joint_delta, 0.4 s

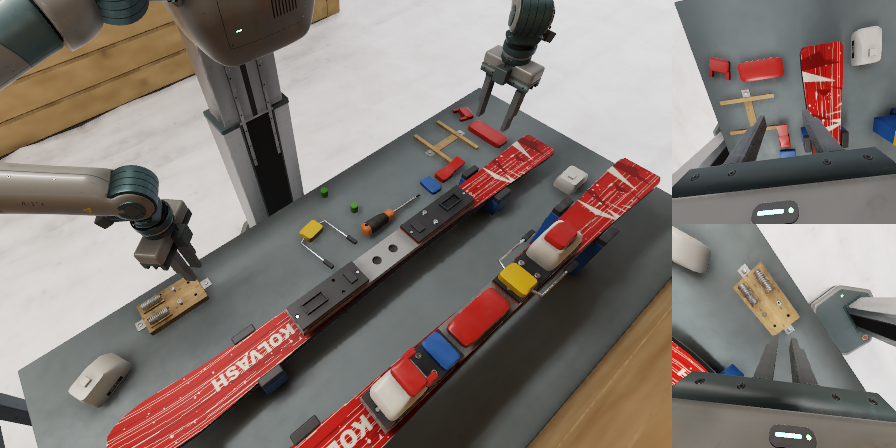R joints 54 80 -94 138 55 -69 20, 313 -386 95, 0 1 -100, -70 71 1, 21. L joints 89 74 -115 120 76 -68 -42, 448 433 146, 0 0 -100, 100 0 0, 68. Torso joints 892. Base. Camera 833 -361 801, -48 33 -81, 62 78 -4

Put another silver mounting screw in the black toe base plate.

R458574468454472603268500 L500498500498501500500500 B500500500
